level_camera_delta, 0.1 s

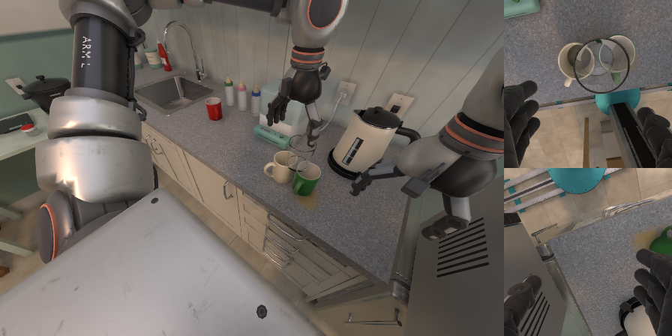R 265 280 162, 0 100 0, -58 0 81, 103, tips 0 -62 145, 23 60 147, 0 59 146, -23 60 147. L 107 254 376, 1 100 1, 59 0 -81, 110, tips 0 65 145, 23 -63 147, 0 -63 147, -23 -63 147. Base. Camera 498, 0 73 68, 100 0 0

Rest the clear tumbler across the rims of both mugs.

R499500501500500500501t500500500i500500500m500500500r500500500 L450496486500500501501t500500500i500500500m500500500r500500500 B500500500
